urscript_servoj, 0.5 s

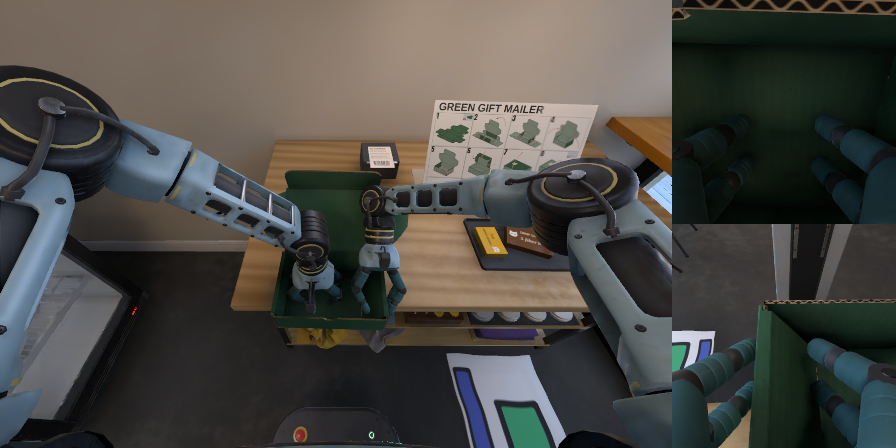R joints 90 16 -124 75 -42 88 135, 349 -89 846, -73 2 -68, 3 100 0, 33, tips 19 -24 131, 19 25 131, -19 29 131, -19 -24 131. L joints 111 9 -136 106 -77 45 172, 388 45 818, 0 0 -100, 1 100 0, 45, tips 19 30 131, 19 -31 131, -19 -31 131, -19 30 131. Torso joints 684. Base. Head 0 50. Camera 128 -1 1380, 64 0 -77, 0 -100 0
servoj([1.5688, 0.2854, -2.1615, 1.3014, -0.7358, 1.5371, 2.3585]) # right
rq_move(180) # right
set_thumb([0.019, -0.024, 0.131]) # right
set_index([0.019, 0.025, 0.131]) # right
set_middle([-0.019, 0.029, 0.131]) # right
set_ring([-0.019, -0.024, 0.131]) # right
servoj([1.9321, 0.1527, -2.3806, 1.8498, -1.3441, 0.7786, 3.0071]) # left
rq_move(152) # left
set_thumb([0.019, 0.030, 0.131]) # left
set_index([0.019, -0.031, 0.131]) # left
set_middle([-0.019, -0.031, 0.131]) # left
set_ring([-0.019, 0.030, 0.131]) # left
set_torso([0.684])
set_base([0.000, 0.000, 0.0000])
set_head([-0.0007, 0.8729])

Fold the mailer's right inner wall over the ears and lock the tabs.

servoj([1.5735, 0.3035, -2.1668, 1.3155, -0.7402, 1.5388, 2.3533]) # right
rq_move(192) # right
set_thumb([0.019, -0.026, 0.131]) # right
set_index([0.019, 0.018, 0.131]) # right
set_middle([-0.019, 0.029, 0.132]) # right
set_ring([-0.019, -0.023, 0.131]) # right
servoj([1.9122, 0.1459, -2.3941, 1.8356, -1.3561, 0.7650, 3.0097]) # left
rq_move(140) # left
set_thumb([0.018, 0.032, 0.132]) # left
set_index([0.019, -0.034, 0.132]) # left
set_middle([-0.019, -0.028, 0.131]) # left
set_ring([-0.019, 0.032, 0.132]) # left
set_torso([0.683])
set_base([0.000, 0.000, 0.0003])
set_head([-0.0003, 0.8714])
